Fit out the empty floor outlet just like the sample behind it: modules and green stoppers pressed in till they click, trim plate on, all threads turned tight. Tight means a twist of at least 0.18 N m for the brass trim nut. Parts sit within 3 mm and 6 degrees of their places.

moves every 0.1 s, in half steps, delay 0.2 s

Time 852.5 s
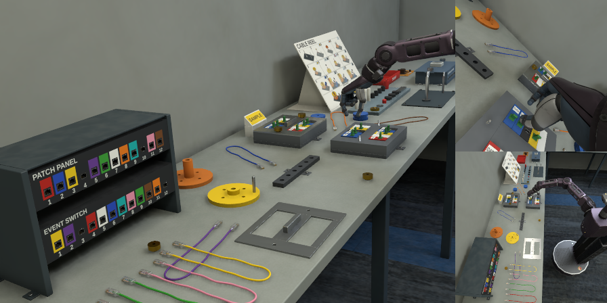C519 R585603631499600500413499549012t513522604i513557605m505536562r492534556l482533550e663550585

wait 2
Rt500496501i500505501m500500503
Rt500487502i501515502m499504519
Rt500476501i503524501m499524537
Rt500474498i504523498m501544537
Rt500479497i504517497m503545524
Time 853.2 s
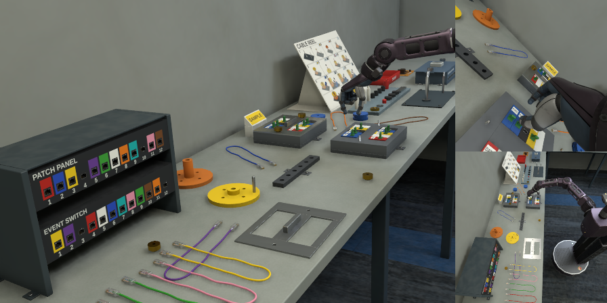C519 R585603631500600501413499549019t513518605i513562607m504536568r492534556l482533550e662550585

Ri504509497m500533507
Rm500516500
hold
hold
hold
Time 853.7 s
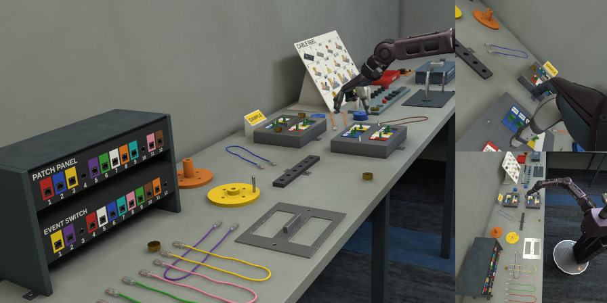C519 R585603631500600501413499549081t513490603i519586605m505587606r492534556l482533550e662550585

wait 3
R492490477t500504501i501500500m500497500
R480484454t500517501i500490500m500487500
R465482419t500516501
R454488395t500513500i500492499m500488500
R443492374t500512500i500492499m500488500
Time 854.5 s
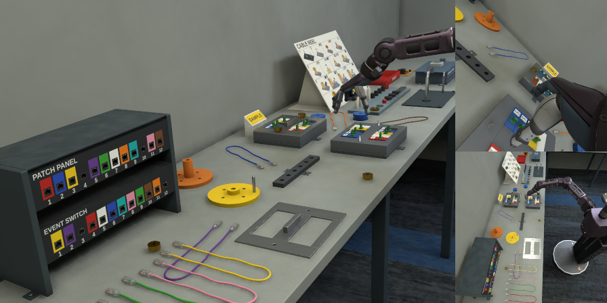C519 R584601627500600501413499549077t513494604i520583606m505585605r492534556l482533550e663549585

R438496365t500508500i500489500m500488500
R437498362t500508500i500488500m500489500
R439500362497502499500i500495500m500495500
R438500361t500503500i500496500m500496500e425472483
R438498361500502500500m500499500
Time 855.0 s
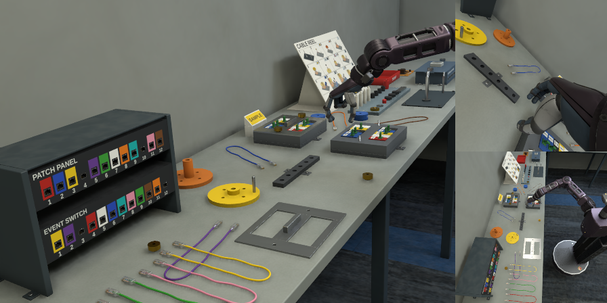C519 R570600598500600501413499549040t513513604i520566606m505565605r492534556l482533550e658545584

R437498362t501511498i500493499m500494499r500500498l500500498
R438500363t500505499i500497499m500498499r500500499l500500499
R438500365t500499500i500501500m500500501r500500501l501500500e401486453
R439498362t499495501m500502501r500500501l500500501e396482439
R439498362e398484429
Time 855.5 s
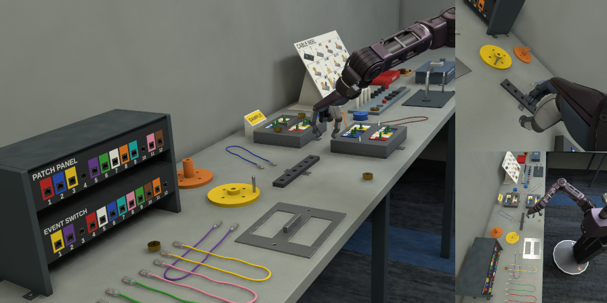C519 R554600565500600501413499550025t513522603i520559605m505559604r492534554l482533549e637540578

R439498362498502501500e402486420
R439502362e405490410
R440508364e410498401
R442528368e415518398
R445550378e424542402
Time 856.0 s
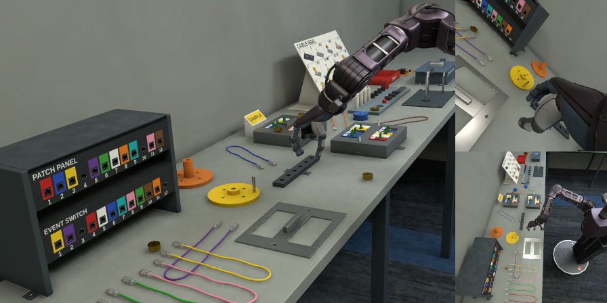C519 R539600532500600500414500551032t512517604i520562605m505561605r492534556l482533550e612536560

R457578405e439570422
R471592436501500502500e459572443
R488586468
R497564490
R502534499
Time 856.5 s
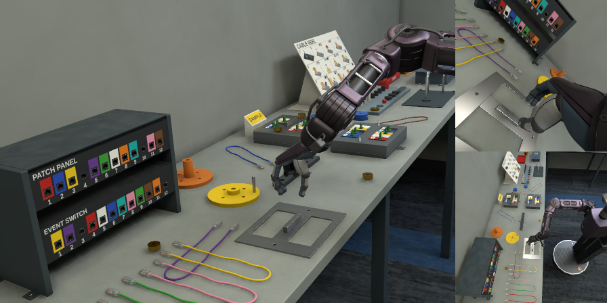C519 R527614507500600500414500551032t512517604i520562605m505561605r492534556l482533550e594547539

R503514501
hold
hold
hold
hold
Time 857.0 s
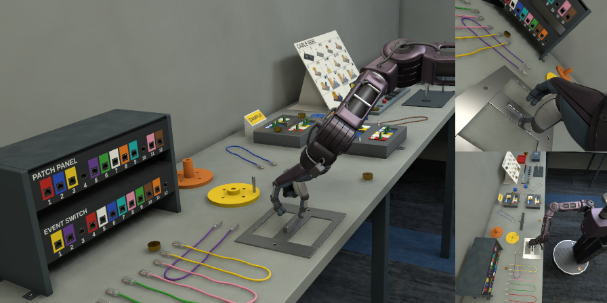C519 R526623505500600500414500551032t512517604i520562605m505561605r492534556l482533550e593553537

hold
hold
R502500499
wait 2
R504510498t500506500i500495500m500495500
R505524497499500498500
R505530497i500495500m500495500
R503526496t500505500i500495500m500494500
R503514496t500504500i500495500m500495500
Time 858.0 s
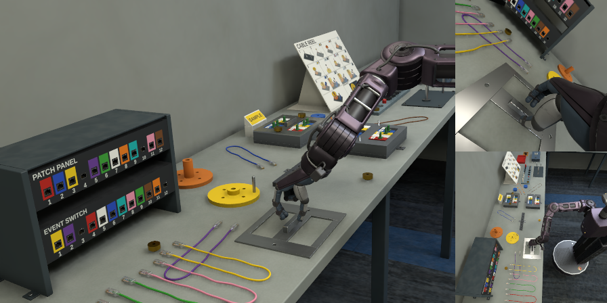C519 R527626505500600500414500551023t512522604i520558605m505557605r492534556l482533550e593554537

Rt500504500i500495500m500494500
Rt500504500i500495500m500494500
Rt500504500i500495500m500499500
Rt500504500i500494500m500501499
Rt500501500i500499500m500497499
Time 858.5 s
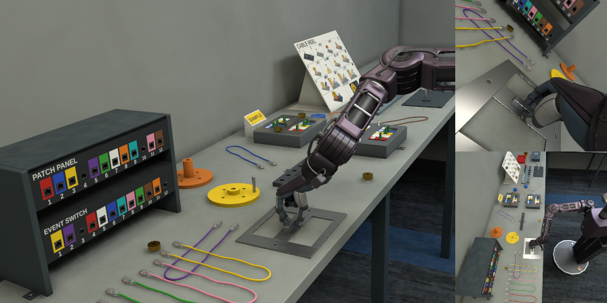C519 R527629505500600500414501551011t513527605i520551606m505550606r492534556l482533550e593557537

R502500499t501509497i499495498m500493498r500500499l501500499
R502496499t502518493i498491496m499489496r500500497l501500498
R502480499t503524489i498488494m499488494
R501458497i498489495l501500498
R499432498i498488495m500488494r500500498l501500498e506456508
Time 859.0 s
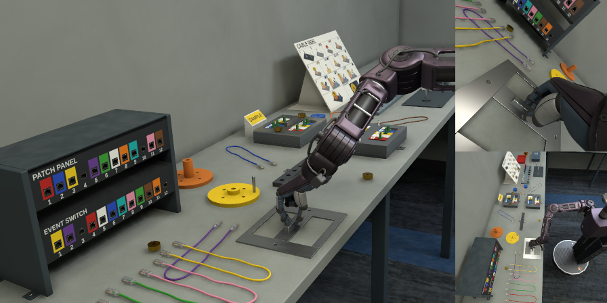C519 R527628505501600500414501551007t513529604i520549605m505549605r492534554l482533549e593557537

R501418497t502522490r500500498e508446507
R502424499r500500498l500500498e507452505
R502444499e506466503
R501468497r500500498l500500498
hold
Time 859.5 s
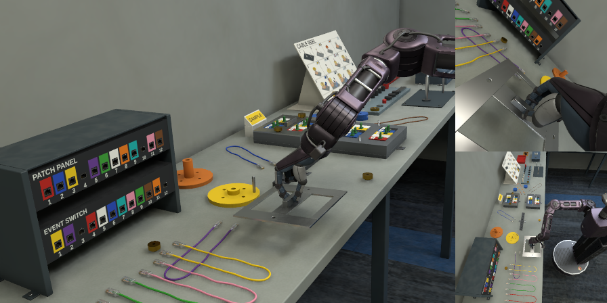C519 R527613505500600500414500551007t513529604i520549605m507549605r492534551l483533546e594547538

hold
Rm497487494r500501498l500501499
hold
B501499497
B505495489
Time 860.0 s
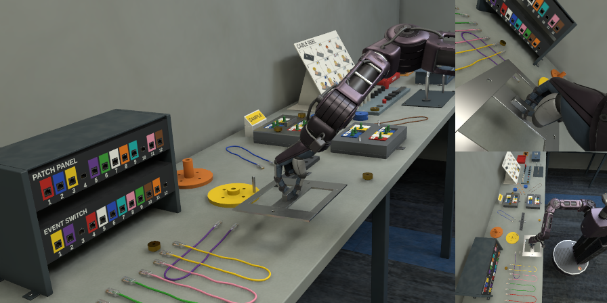C519 R527610505500600500414501551007t513529604i520549605m505548606r492534549l482533544e595545538

B511489476
B518482463
Rr499501499l500501499 B523476451
B527472442
B530468434
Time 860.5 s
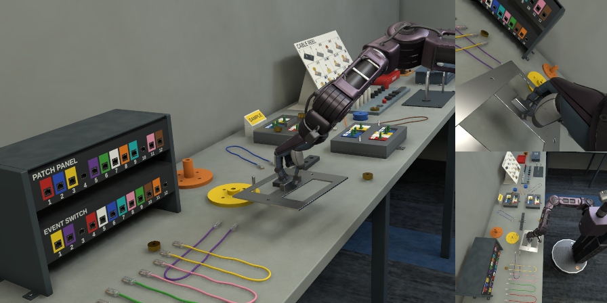C519 R528610523500600500418500558006t513529604i520549605m503548605r492534548l482534544e597545548

B532465428
B534461422
B535461421
B536461420
B534463423
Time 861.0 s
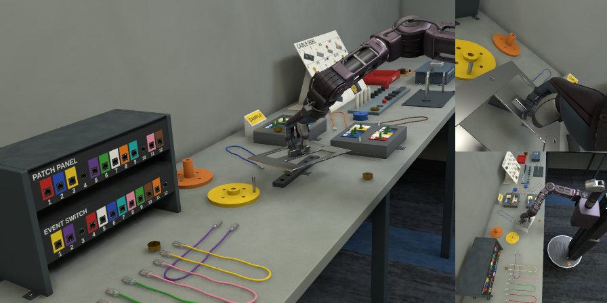C519 R541611580501600500436501576006t513529604i520549605m503548606r491535547l482535543e613545584

Rt501523490m501488493r500501500 B532465428
B529468434
B526472443
B521477454
B516483465
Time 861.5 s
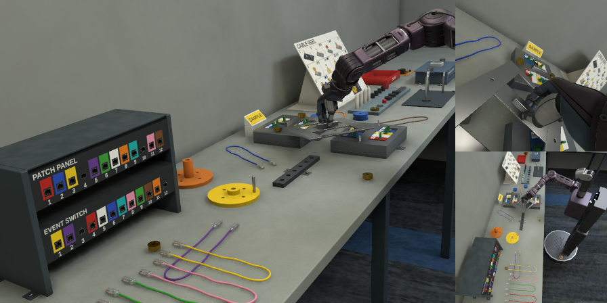C519 R569611633500600499458501591006t513529604i520549605m503547605r491536547l482535543e641545619

B510490477
B505496489
Rt500522490
hold
hold
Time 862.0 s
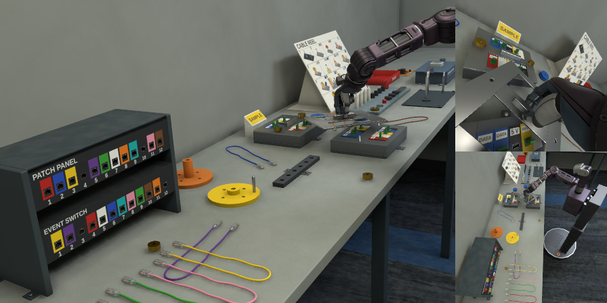C519 R582611650500600499467501594006t513529604i520549605m503547605r491536547l482535543e655545631

hold
R513494491502488499500
R526490480502472499500
R546490467504452498500
R557494459504440500500
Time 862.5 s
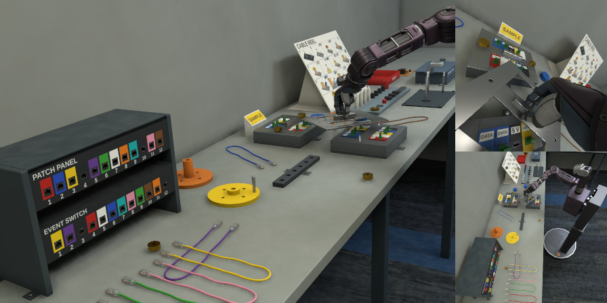C519 R583610648501600500462500592006t512529604i520548605m503547605r491536547l482535543e656545631

R564498455504434500500e592482524
R561500457504436500500e586486518
R549506465504446498500e567494512
R534510473502462499500e545504508
R517508484500480500500e522504504
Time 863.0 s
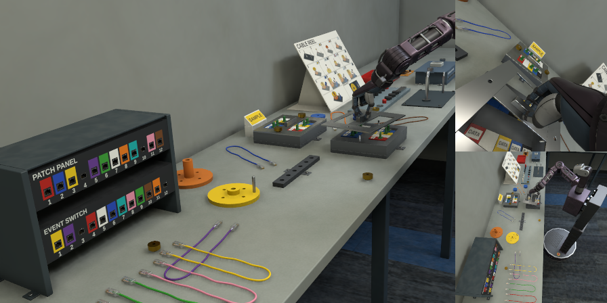C519 R597610639500600505423497563007t511529604i520548605m503547605r491536547l482535543e675541637

Rm502487493
hold
hold
R499496498t501523491i498490496m496491495
hold
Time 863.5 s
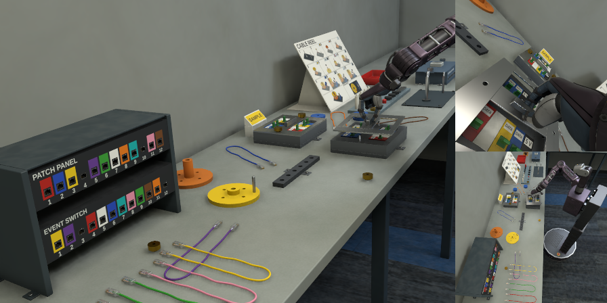C519 R600612637499600505415497553006t511528604i520546604m509548605r491536547l482535543e681542638

R499496498502502499500t505524490i498492497m496488494
R498498496504512498500t506523491m498486493
R495498496505524497500
R495498494504532495500
R495498496504532495500
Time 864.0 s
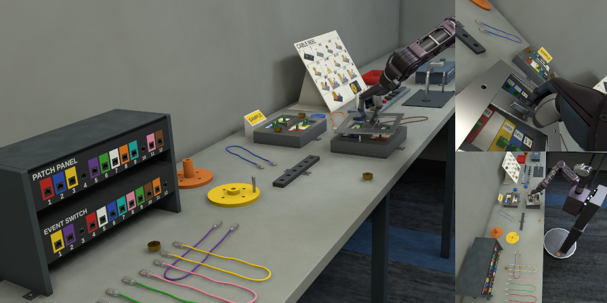C519 R600611637500600506418497557007t511529604i519547605m505549606r491536547l482535543e680541638

R497498495504522498500i498489495m500487493
hold
hold
R499496498
hold
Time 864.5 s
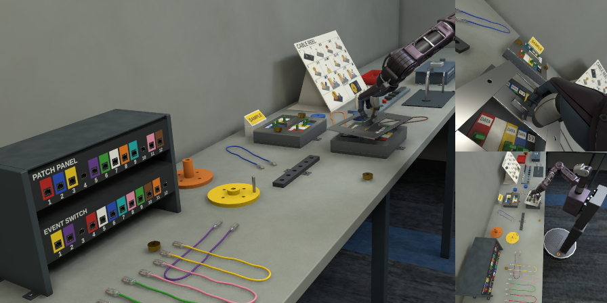C519 R599611637503600508429497571007t512529604i519548605m505548605r491536547l482535543e674542637

R499496498500494500500
R500498496498486501500
R501498497496478502500
R501498497495476503500e522496502
R501498497495476503500
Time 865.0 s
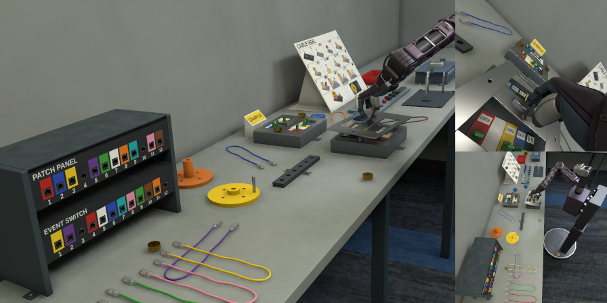C519 R599611637502600507425497566007t512529604i519548605m505548605r491536547l482535543e675542637

R500496496495476503500
R500496496497480504500
hold
R500498496500496500500
hold
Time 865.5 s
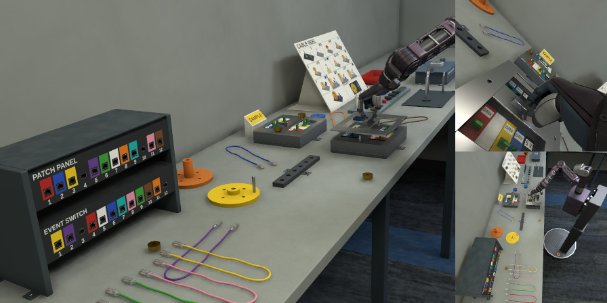C519 R599611637499600504414497552007t512529604i519548605m505548605r491536547l482535543e681542638

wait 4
R498498496
hold
hold
R500500496498500501500
R500504496
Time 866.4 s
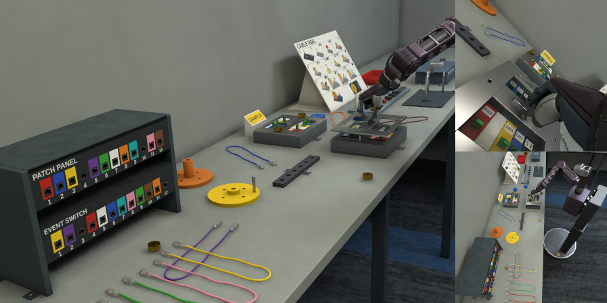C519 R599611636499600504414497551007t512529604i519548605m505548605r491536547l482535543e681542638

R499508498
R499508498
R498508496t501523490i499490496
R500506496
R498508496
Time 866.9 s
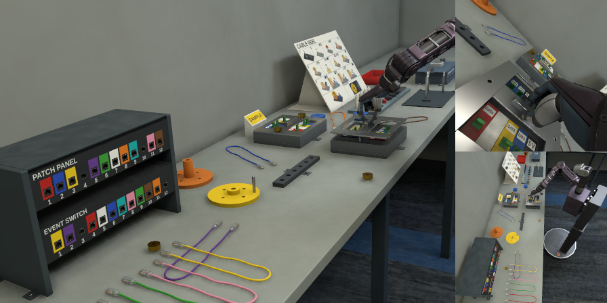C519 R599613636499600503414497551007t512529604i519548605m505548605r491536547l482535543e681543638

R499508498
hold
hold
R500498496
hold
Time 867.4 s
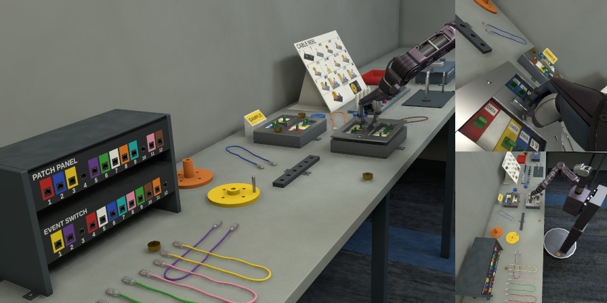C519 R599615636499600503414497551007t512529604i519548605m505548605r491536547l482535543e681545639

hold
R499502498
R499508498
R499510498
R498510496
R498508496
